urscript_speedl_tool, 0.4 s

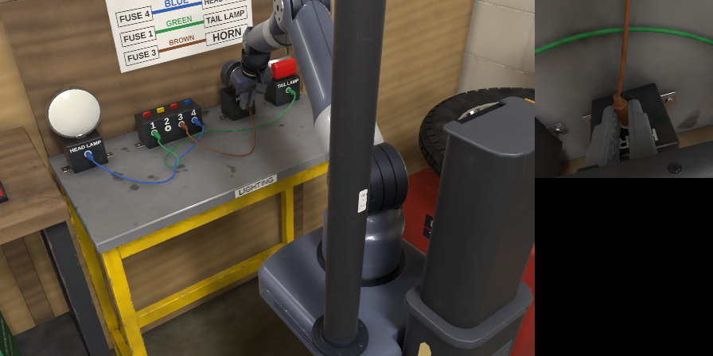R -86 638 1332, -21 93 31, -83 0 -55, 11. Base. Camera 1541, -2 56 83, 100 4 0

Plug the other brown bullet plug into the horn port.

speedl(in_tool([0.002, 0.000, -0.001, 0.00, 0.00, 0.00]), a=5)
rq_move(180)
set_base([0.000, 0.000, 0.000])
